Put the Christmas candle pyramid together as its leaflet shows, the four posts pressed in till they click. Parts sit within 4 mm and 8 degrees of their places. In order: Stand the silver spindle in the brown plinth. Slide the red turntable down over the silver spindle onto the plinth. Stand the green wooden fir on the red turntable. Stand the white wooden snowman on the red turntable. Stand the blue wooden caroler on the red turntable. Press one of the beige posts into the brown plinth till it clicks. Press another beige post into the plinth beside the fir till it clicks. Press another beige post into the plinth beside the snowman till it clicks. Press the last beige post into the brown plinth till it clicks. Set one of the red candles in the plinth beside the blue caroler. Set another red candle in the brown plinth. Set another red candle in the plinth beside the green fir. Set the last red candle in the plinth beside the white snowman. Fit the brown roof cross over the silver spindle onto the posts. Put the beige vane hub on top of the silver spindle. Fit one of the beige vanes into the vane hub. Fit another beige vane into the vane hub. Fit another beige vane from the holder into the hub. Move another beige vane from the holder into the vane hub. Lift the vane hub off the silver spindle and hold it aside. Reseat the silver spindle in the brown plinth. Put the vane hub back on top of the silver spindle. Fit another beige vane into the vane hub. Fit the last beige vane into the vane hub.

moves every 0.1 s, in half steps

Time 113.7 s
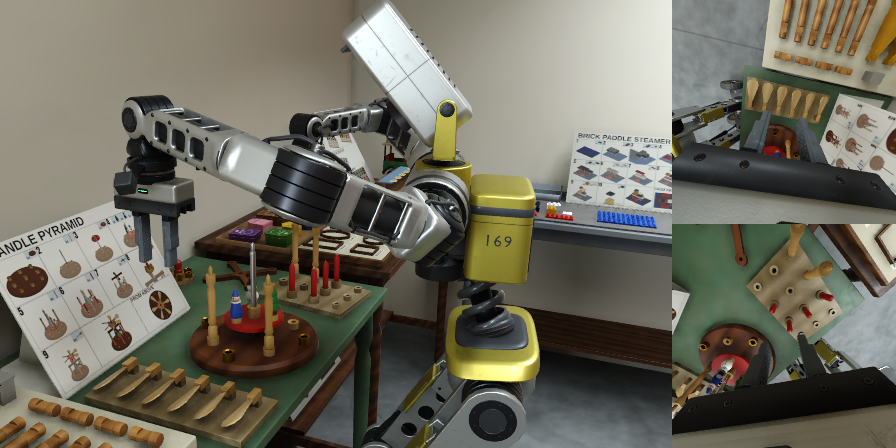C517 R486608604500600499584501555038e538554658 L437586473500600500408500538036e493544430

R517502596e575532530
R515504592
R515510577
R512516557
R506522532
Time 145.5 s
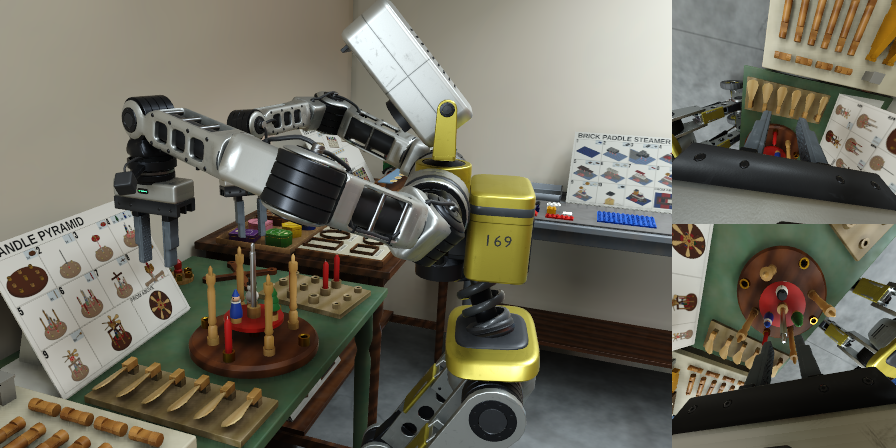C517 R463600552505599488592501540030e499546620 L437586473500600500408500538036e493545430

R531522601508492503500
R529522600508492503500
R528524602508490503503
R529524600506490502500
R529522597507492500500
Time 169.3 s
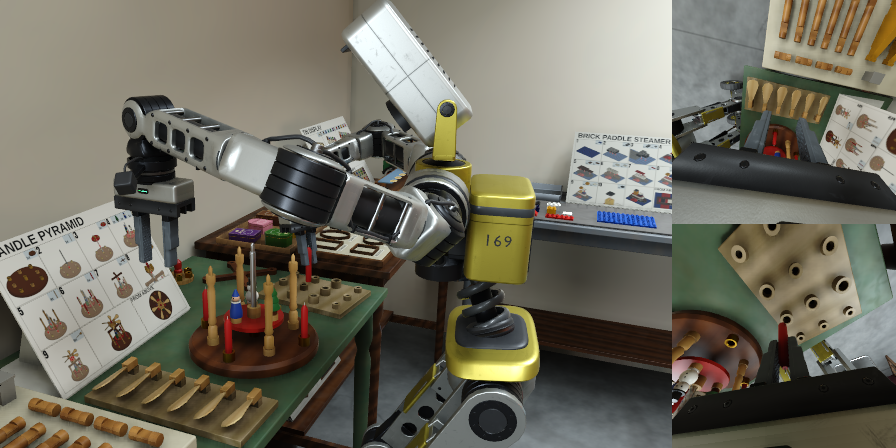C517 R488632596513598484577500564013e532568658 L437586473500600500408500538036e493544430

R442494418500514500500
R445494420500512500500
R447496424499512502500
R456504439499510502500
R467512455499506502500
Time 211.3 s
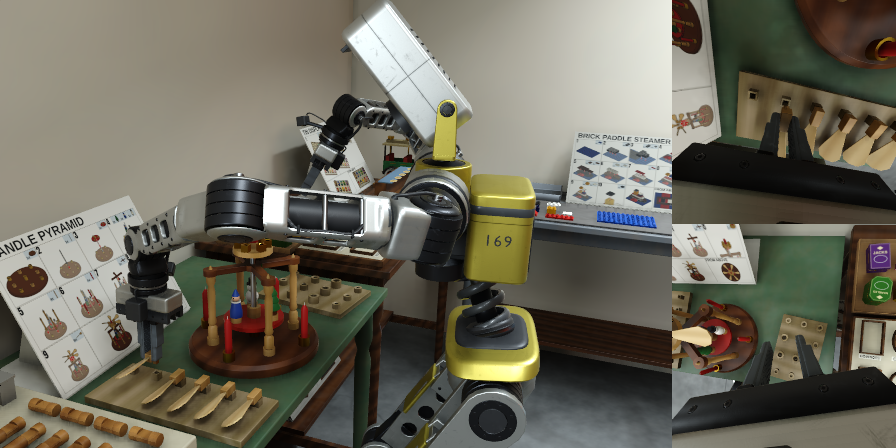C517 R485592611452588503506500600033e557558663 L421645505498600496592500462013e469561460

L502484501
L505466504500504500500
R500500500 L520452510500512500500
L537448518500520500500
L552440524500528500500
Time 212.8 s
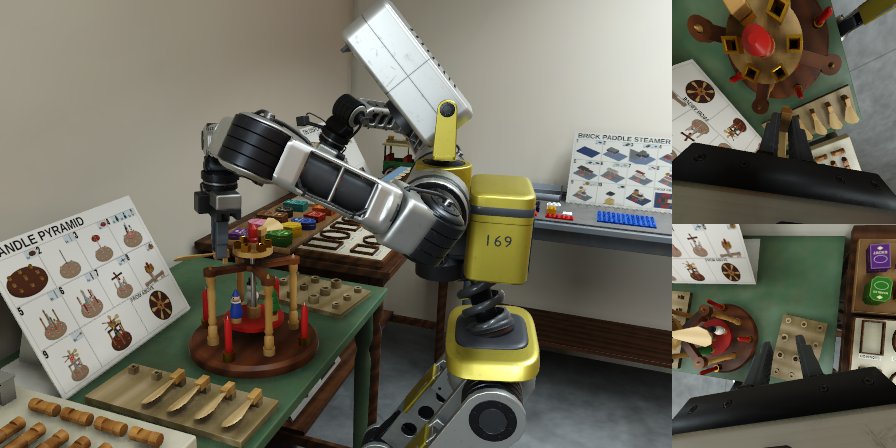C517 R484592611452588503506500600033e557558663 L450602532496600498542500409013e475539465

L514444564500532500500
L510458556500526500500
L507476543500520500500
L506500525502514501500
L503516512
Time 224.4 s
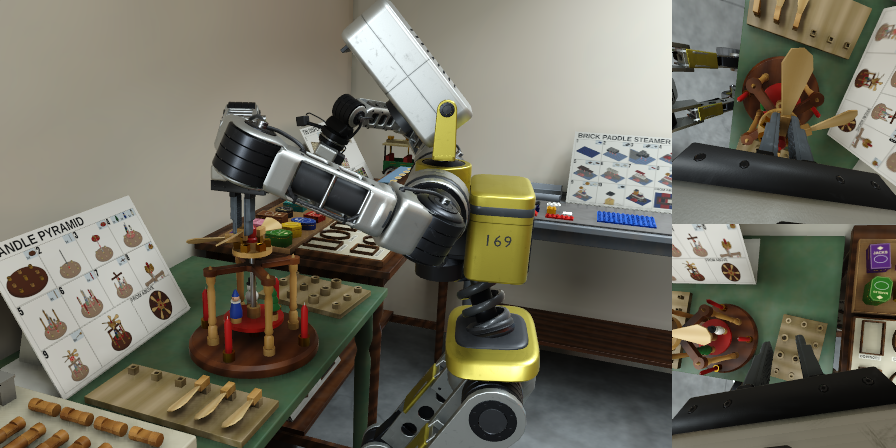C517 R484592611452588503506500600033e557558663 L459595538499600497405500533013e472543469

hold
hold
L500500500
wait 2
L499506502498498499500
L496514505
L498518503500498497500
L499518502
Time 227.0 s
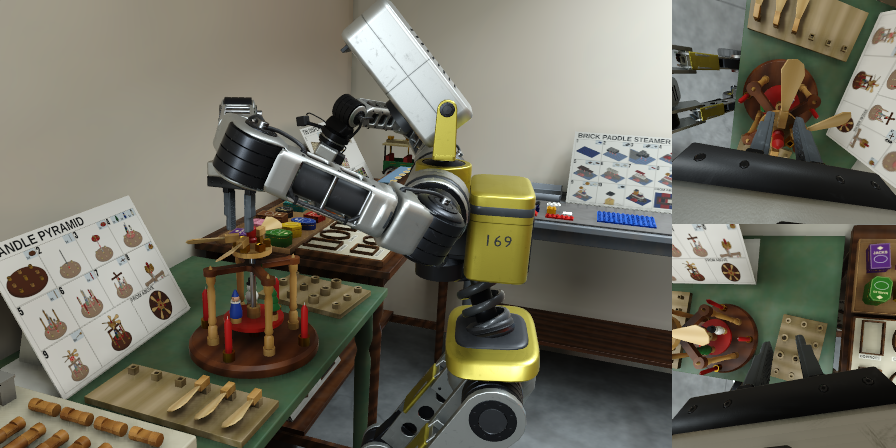C517 R484592611452588503506500600033e557558663 L458592535500600497406501533027e473543467

L482494438500502500503e514502445
L476508419503504500500e518510431
L474512409
L472512411501502498500
L474514419500504500503
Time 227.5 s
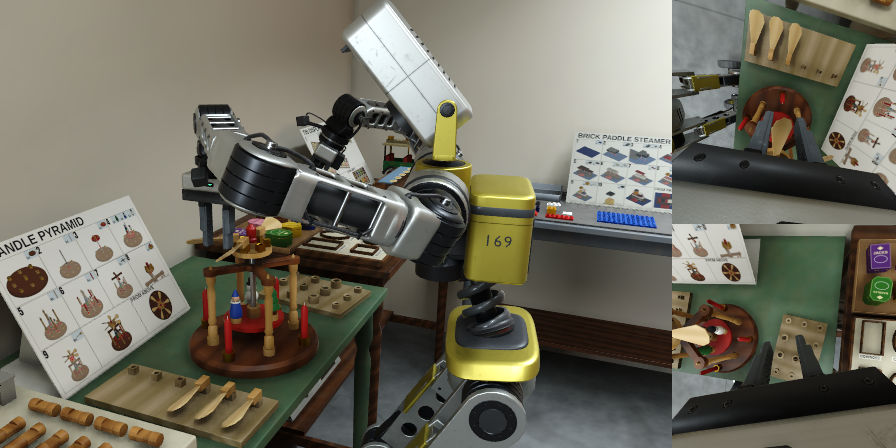C517 R484592611452588503506500600033e557558663 L451594512500600499407500535033e478547449

L479518431500504500500
L482522441
L485530451500502500500
L489538459
L491546468
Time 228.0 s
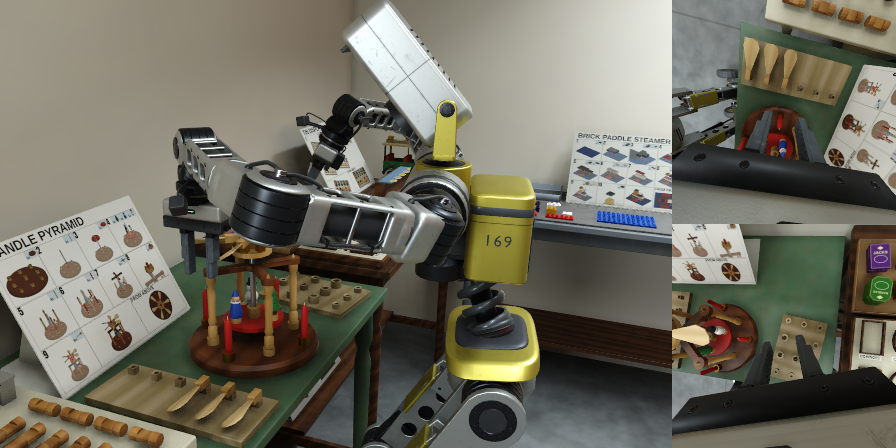C517 R484592611452588503506500600033e557558663 L447602498500600499407500538033e483554437

L493554477501500498500
L495562486e505520486
L498570493e502520491
L500576497e498528493
L498584499e495530496
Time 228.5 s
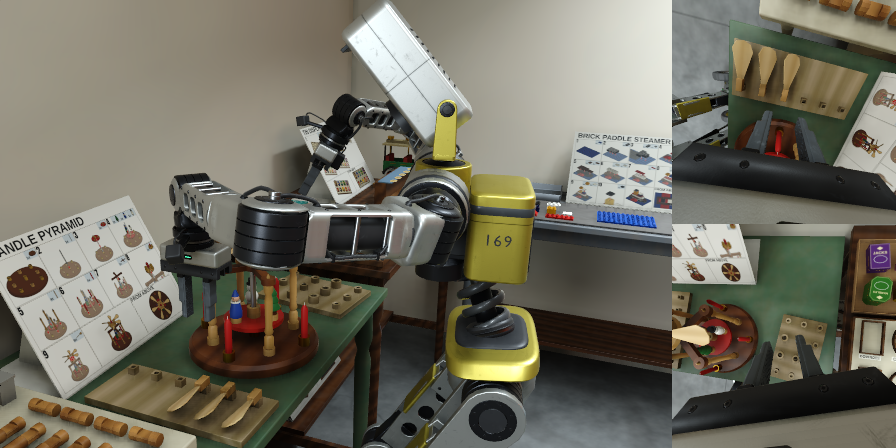C517 R484592611452588503506500600033e557558663 L446622495501600500407501538033e483561434

L500586500e492528504
L500584500e493530502
L500578500e492530504
L500570500e492522507
L500552500e494516508
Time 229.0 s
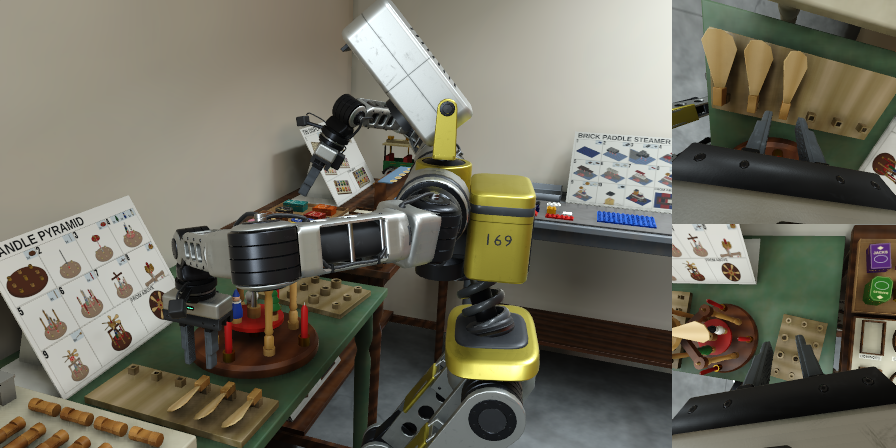C517 R484592611452588503506500600033e557557663 L446643495501600500407501538033e481568435

Re503498500 L500534500
L500514500e498506503
L500504500e500506497
Re499500502
hold
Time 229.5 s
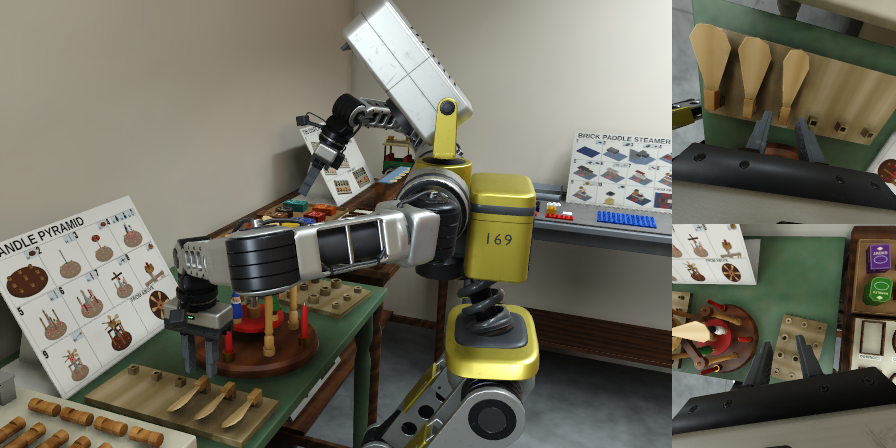C517 R485592611452588503506500600033e557557663 L446646495501600500407501538033e480570436

hold
hold
hold
L498514499
L498526499500502503500
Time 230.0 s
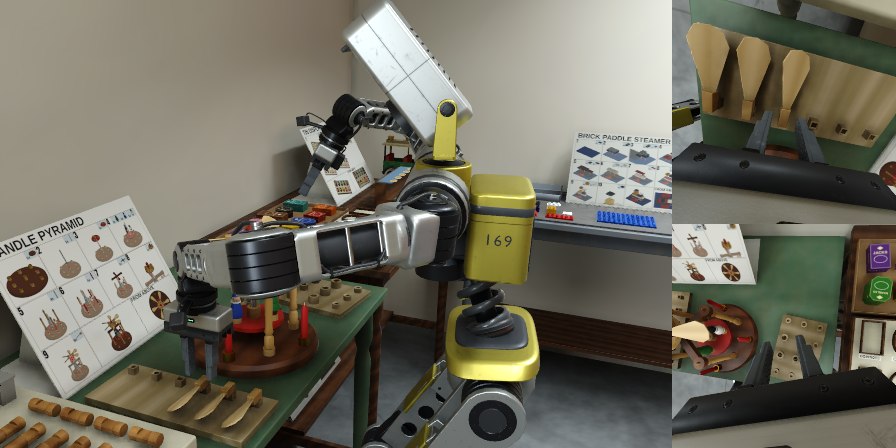C517 R484592611452588503506500600033e557558663 L446648495500600500407500538033e480571436

L500530500
L500524500
L500514500
hold
hold
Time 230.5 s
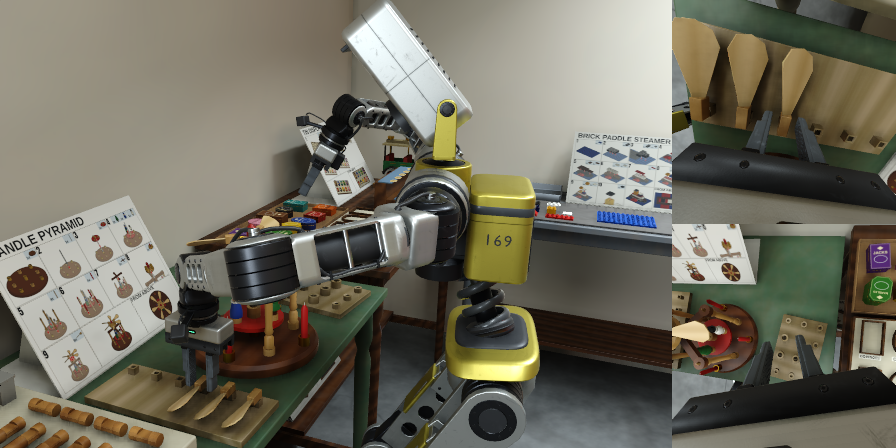C517 R484592611452588503506500600033e557558663 L446653495499600500408499538033e480573436

L500500500500500500467
hold
hold
hold
hold
L500498500496500502500
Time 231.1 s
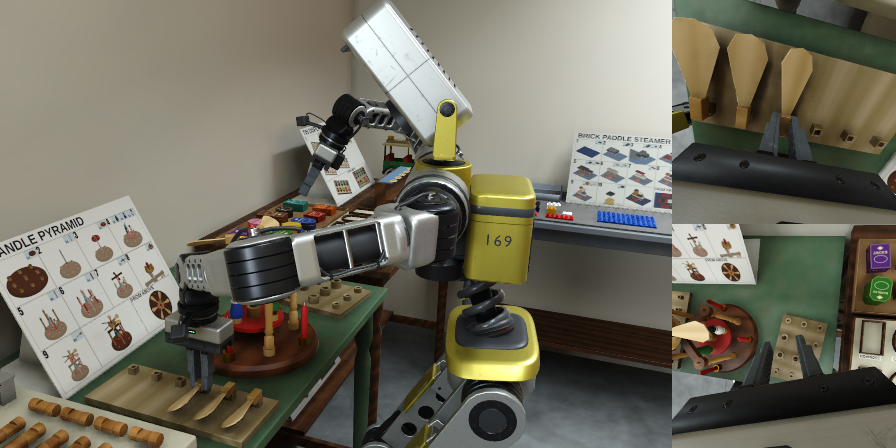C517 R484592611452588503506500600033e557558663 L446653495499600500408499538013e480573436

L500494500493500502500
Re498500499 L500482500494500501500e495484506
L500470500
L500466500
L500470500
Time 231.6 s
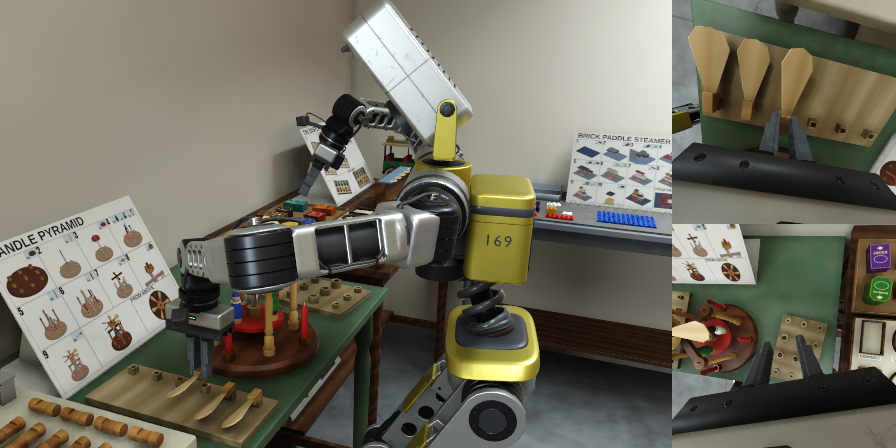C517 R484592611452588503506500600033e557558663 L446646495498600497408500538013e480570437

L500482500
hold
L500500500
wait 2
L500484500
L500464500
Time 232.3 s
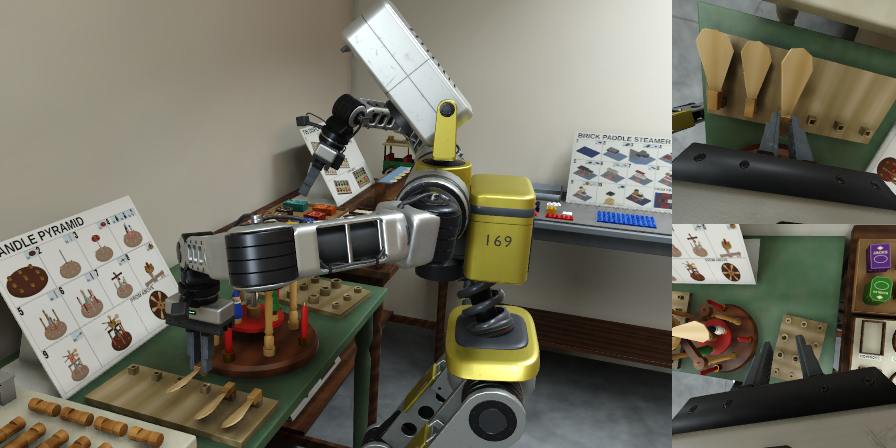C517 R484592611452588503506500600033e557558663 L446643495498600496408500538013e480569436

L502440501
L503424502500498500500
L508422506500494500500
L514426511500490500500
L521430519503486500500e505466504
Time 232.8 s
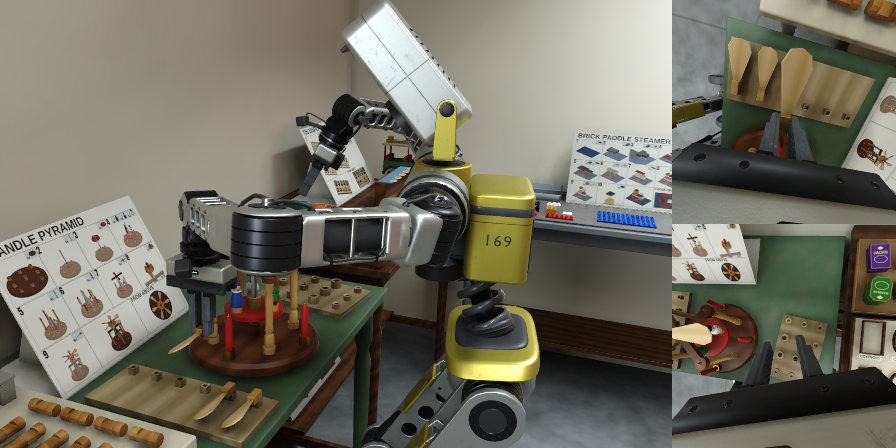C517 R484592611452588503506500600033e557558663 L448625496498600495406500534013e482562435

L526438522503482500500
L531456521498480499500
L533470523498476499500
L540474530500472500500
L545470537500468500500
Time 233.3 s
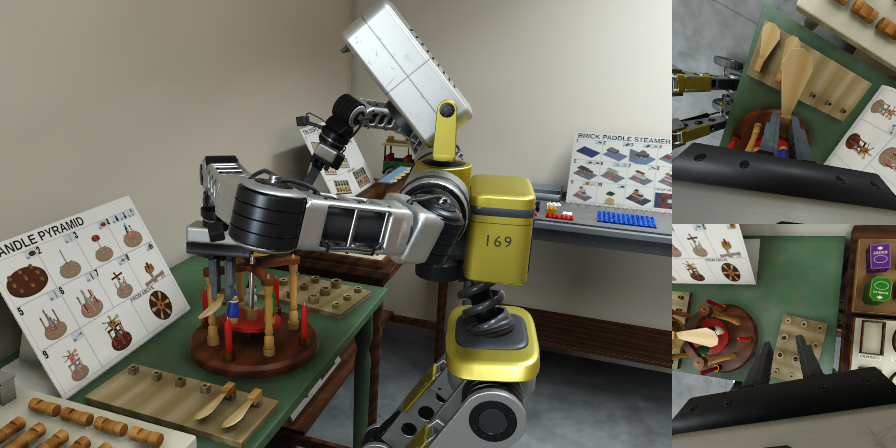C517 R484592611452588503506500600033e557558663 L457612503499600496401499513013e482556437

L542468540501466498500
L538470542501464498500
L533470545500464500500
L528468549500466500500
L520468553500466500500
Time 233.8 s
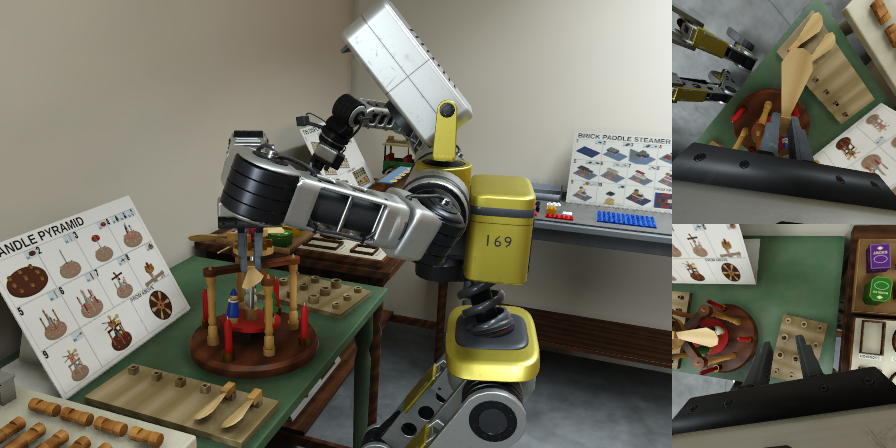C517 R484592611452588503506500600033e557558663 L467603515500600496402500480013e478548446

L515468557500464500500e490464550
L511468558503464500500e492464554
L507468560502464501500
L501470561500464500500
L501472558500468500500
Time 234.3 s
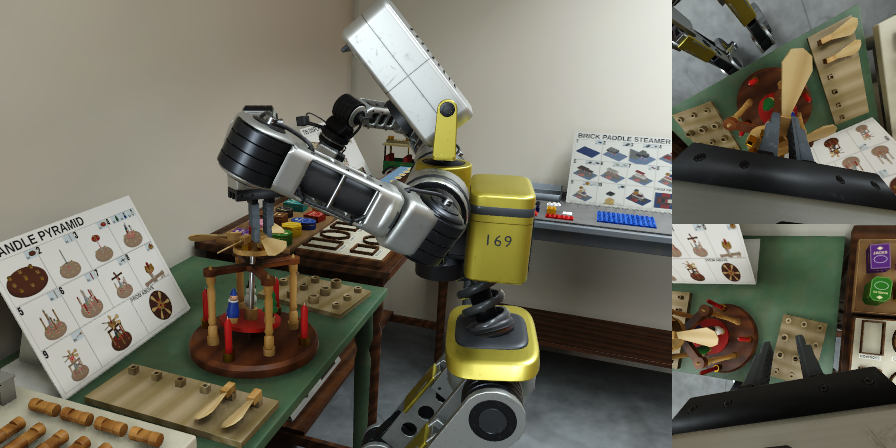C517 R484592611452588503506500600033e557558663 L469595530501600496413499451013e476540462

L501482548500474500500
L502494537502478501500
L500510523502486501500
L498520509
L499516502
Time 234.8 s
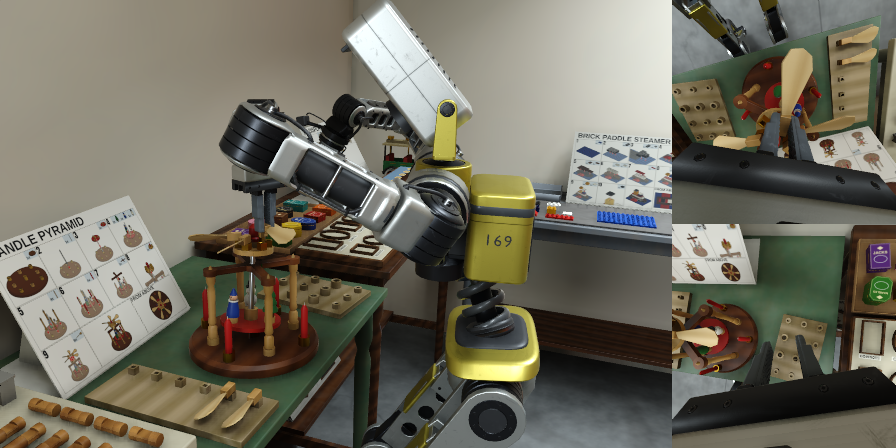C517 R484592611452588503506500600033e557558663 L469594540502600497425499434013e475538470

L500506500501500498500
hold
L500500500500500500500
hold
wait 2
L502498504499494502500
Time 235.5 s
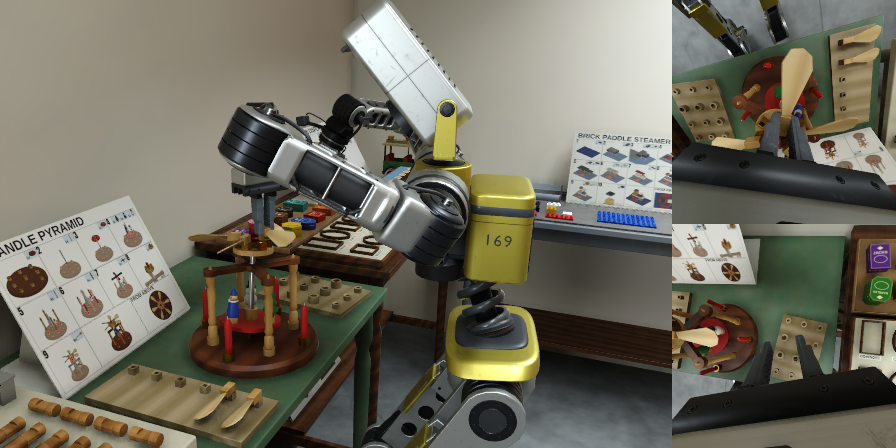C517 R484592611452588503506500600033e557558663 L469595540502600497425500434013e474538470

L502496507499488502500
L504494511496478502500
L509494514493470502500
L509494517493466502500
L509492517495466504500e513476530
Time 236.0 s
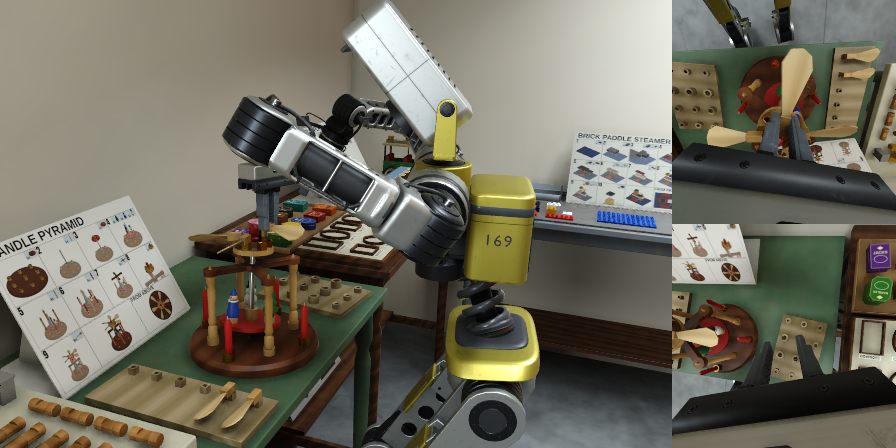C517 R484592611452588503506500600033e557558663 L471594544501600493442495419013e476535475

L509492517495464504500
L509494517493464502500
L506498515493464502500
L505500514498464503500
L503504512500464503500
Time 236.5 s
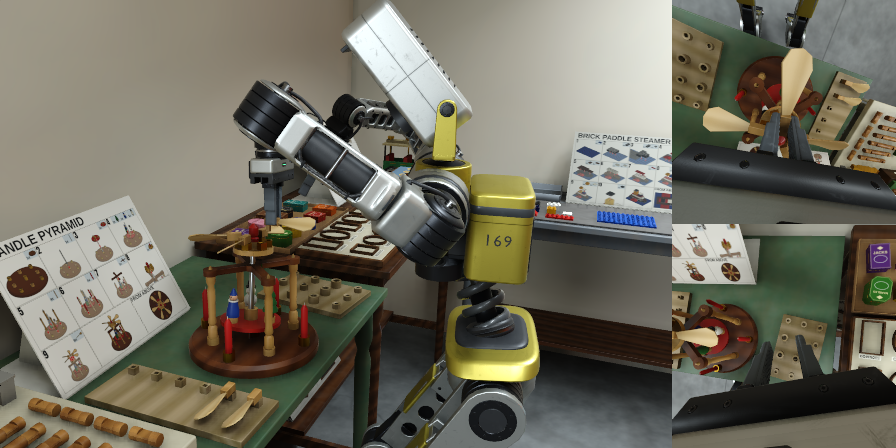C517 R484592611452588503506500600033e557558663 L473593548501599489473490404013e478530483

L500508510500464503500
L499510512500464503500
L499510512502464504500
L498508509501466506500
L500506507500472503500
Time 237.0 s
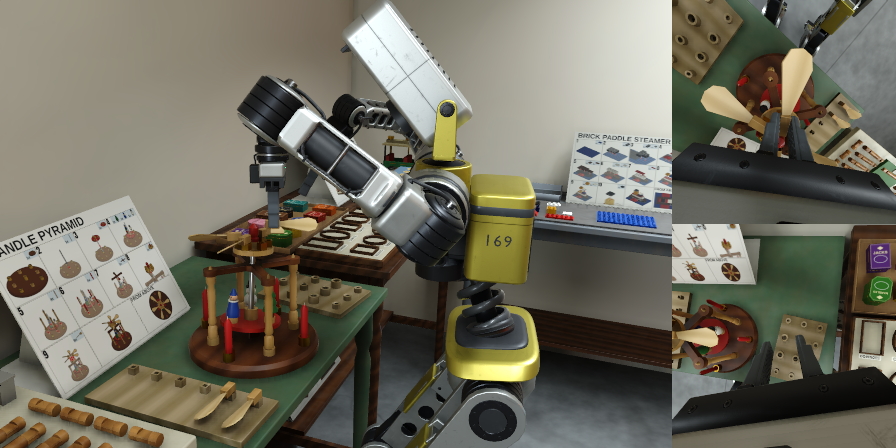C517 R484592611452588503506500600033e557558663 L473595551502599490508490401013e480529486

L499504504499480502500
L499504504499488502500
hold
hold
hold
hold
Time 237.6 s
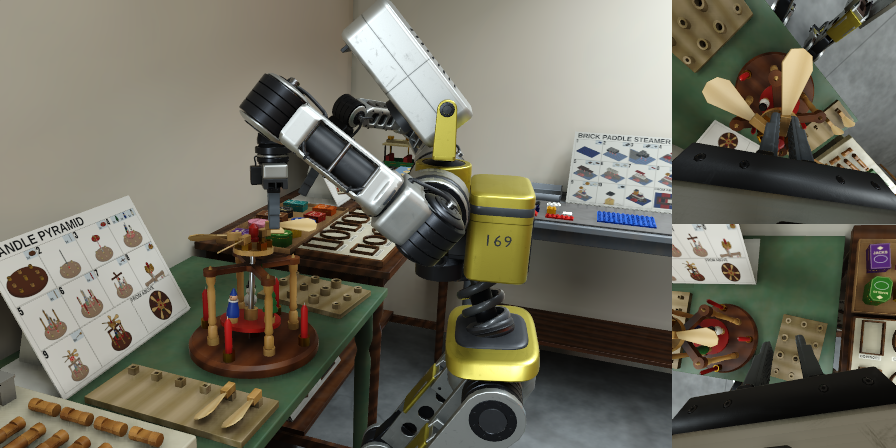C517 R484592611452588503506500600033e557558663 L473596552502599490518489402013e480529487

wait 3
L500506500501498498500
L500514497
L500518497
L500516497
L501516498
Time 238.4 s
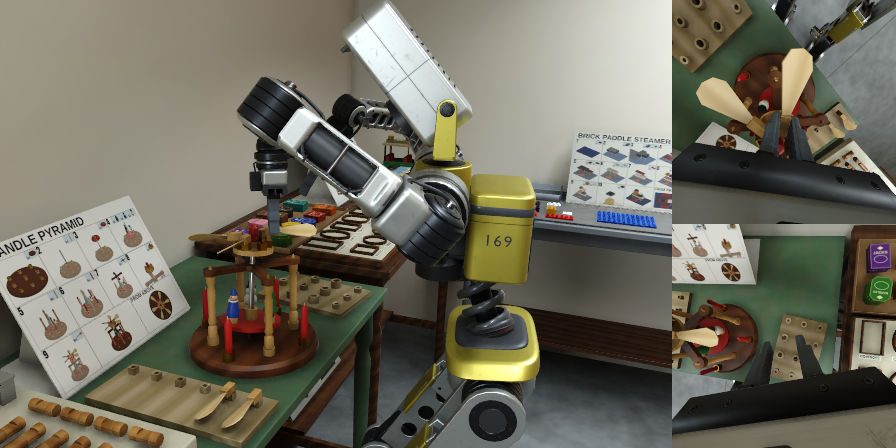C517 R484592611452588503506500600033e557558663 L473599551502599490519490402013e479530487

L498516499
L498510499
hold
hold
L500500500502500501514
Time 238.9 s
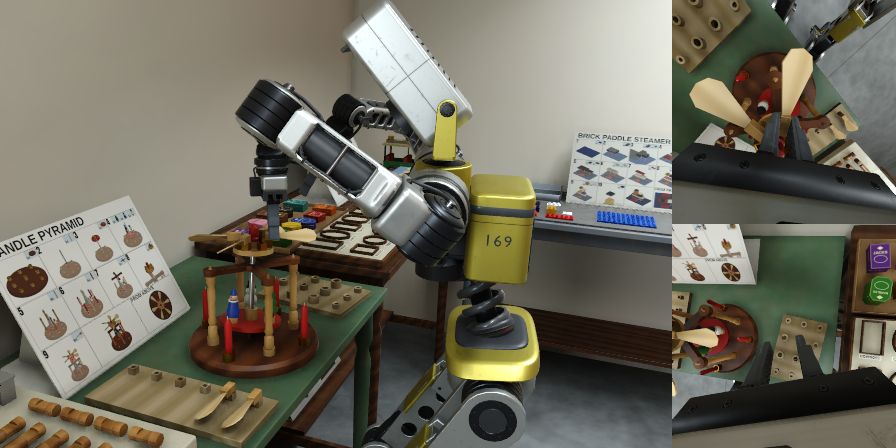C517 R484592611452588503506500600033e557558663 L473601551502599490519490402013e478531487

hold
hold
hold
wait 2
L500484503
L500468503
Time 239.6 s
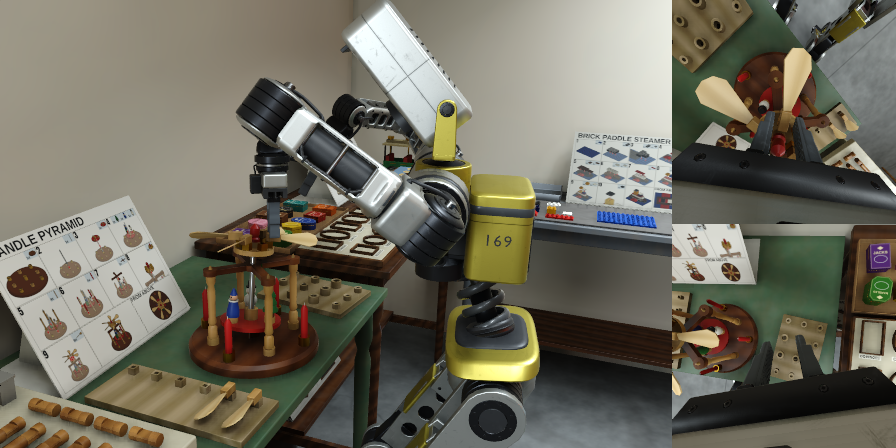C517 R484592611452588503506500600033e557558663 L473599552502600491519491402027e479530486

L499456504500498500500
L498454503500494500503
L493468502499486502500
L486488499499478504500
L480500497501470506500
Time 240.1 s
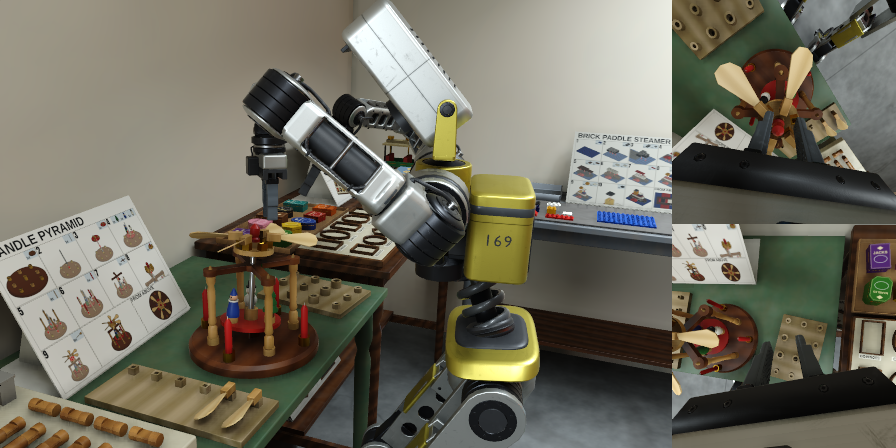C517 R484592611452588503506500600033e557558663 L471591552501600491532491406030e481527486

L478502496501466506504
L476500495499466504500e509490504
L476500495498466506500
L480502497498470506500
L484502498499476504500
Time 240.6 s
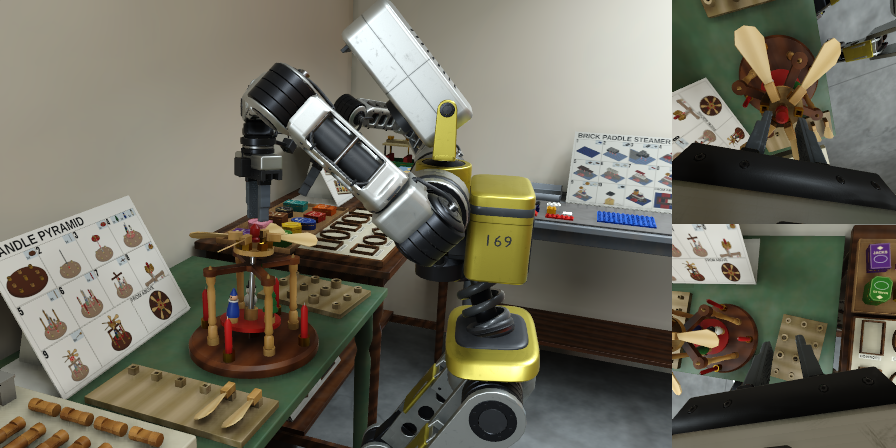C517 R484592611452588503506500600033e557558663 L465591551499599490558492419034e483525487

L488500496500482503500
L492500497500488503503
hold
hold
hold
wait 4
